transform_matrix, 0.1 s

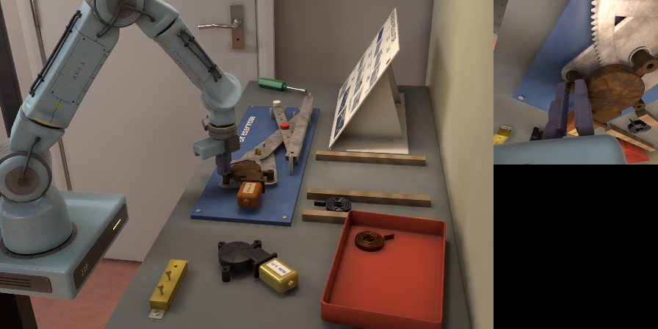R 432 256 53, 0 0 -100, 62 79 0, 9. Base. Camera 769 -1006 727, -19 87 -46, 98 20 -4
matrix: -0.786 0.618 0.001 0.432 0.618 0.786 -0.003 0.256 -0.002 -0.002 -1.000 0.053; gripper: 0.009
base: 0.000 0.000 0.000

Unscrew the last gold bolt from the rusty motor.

matrix: -0.834 0.551 0.001 0.432 0.551 0.834 -0.003 0.255 -0.002 -0.002 -1.000 0.053; gripper: 0.000
